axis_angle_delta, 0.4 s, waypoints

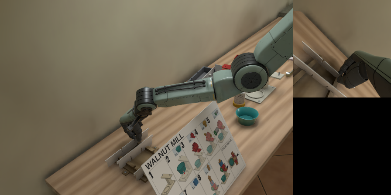R 673 281 891, -9 -17 -98, 100 -6 -8, 0, tips 20 47 149, 27 63 147, 6 62 145, -13 49 80. Base. Camera -20 924 1692, 58 -61 -54, -76 -64 -9

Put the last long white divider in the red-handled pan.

position: 0.0 -0.9 3.9; rotation: -0.01 -0.55 -0.83 0.1; thumb: 0.3 2.1 -0.8; index: 0.0 -0.9 -0.4; middle: 0.1 -0.8 -0.5; ring: 0.0 0.0 0.0
base: 0.0 0.0 0.0
